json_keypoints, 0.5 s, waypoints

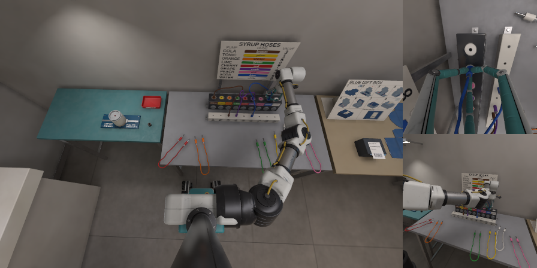R 717 -486 129, 16 8 -98, -84 53 -10, 8, tips 0 -10 198, 8 4 198, -11 5 198. Base. Head 0 68. Camera 29 -7 1144, 37 0 -93, 0 -100 0
{"arm": {"points": [697.5, -496.3, 247.1, 728.9, -493.7, 130.4, 705.4, -478.9, 127.8], "thumb": [0.0, -9.6, 197.6], "index": [8.1, 3.9, 197.5], "middle": [-11.1, 5.4, 198.4]}, "base": [0.0, 0.0, 0.000], "head": [0.001, 1.186]}

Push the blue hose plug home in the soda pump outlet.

{"arm": {"points": [699.5, -495.6, 247.2, 729.8, -493.2, 130.2, 705.9, -478.2, 127.8], "thumb": [0.0, -11.0, 197.7], "index": [9.3, 3.8, 197.7], "middle": [-12.3, 5.4, 198.4]}, "base": [0.0, 0.1, 0.000]}
